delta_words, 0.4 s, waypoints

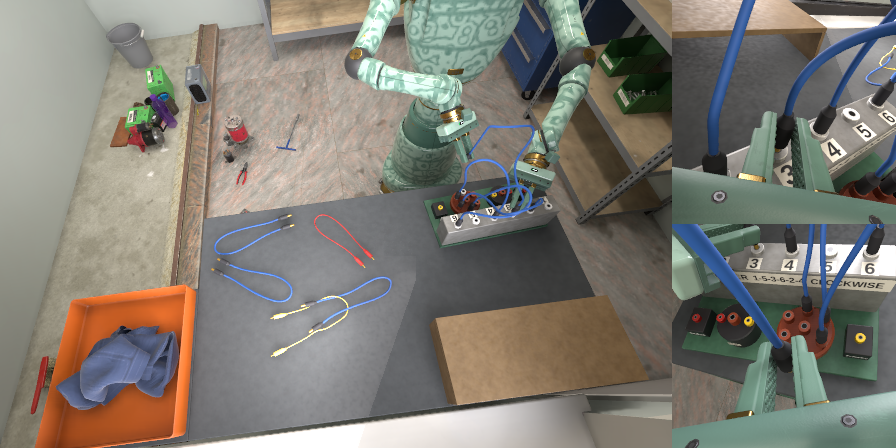R 341 844 643, 38 68 -63, -86 -1 -52, 14. L 468 882 489, -44 34 -83, -88 1 47, 14. Base. Camera 1028, -6 89 45, 100 7 0

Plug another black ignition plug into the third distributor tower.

R right 0 close 14 L right 1 down 13 tipaway 1 close 14
